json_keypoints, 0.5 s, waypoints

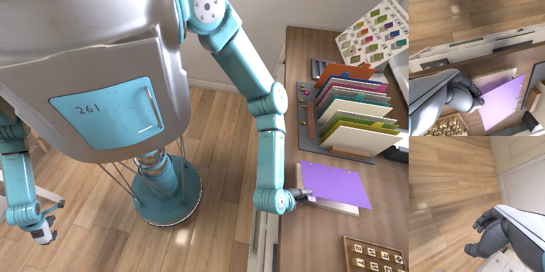R 145 -444 619, -51 -21 -84, 86 -24 -46, 40, tips 15 19 125, 21 74 125, 4 75 126. L 414 492 820, 8 99 -8, -10 9 99, 0, tips 16 -41 124, 21 -52 125, 5 -52 124. Base. Camera 468 95 1464, -51 19 -84, 35 94 0
{"right": {"points": [205.4, -419.2, 719.6, 118.9, -436.7, 633.0, 170.3, -450.9, 605.4], "thumb": [14.9, 19.4, 124.6], "index": [21.1, 74.2, 125.3], "middle": [4.1, 74.5, 125.6]}, "left": {"points": [404.5, 372.8, 830.2, 413.3, 492.9, 830.0, 415.2, 491.1, 810.1], "thumb": [15.8, -41.4, 123.9], "index": [20.8, -52.3, 124.9], "middle": [5.2, -51.7, 124.4]}, "base": [0.0, 0.0, 0.000]}

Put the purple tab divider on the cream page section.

{"right": {"points": [205.1, -419.3, 719.6, 118.4, -436.8, 633.1, 170.2, -451.1, 605.2], "thumb": [14.9, 18.8, 124.9], "index": [21.1, 73.9, 126.0], "middle": [4.2, 74.7, 125.6]}, "left": {"points": [401.0, 376.1, 812.9, 410.6, 496.0, 809.0, 413.4, 493.5, 789.4], "thumb": [16.3, -65.4, 112.9], "index": [19.7, -37.7, 118.0], "middle": [5.1, -44.2, 120.3]}}
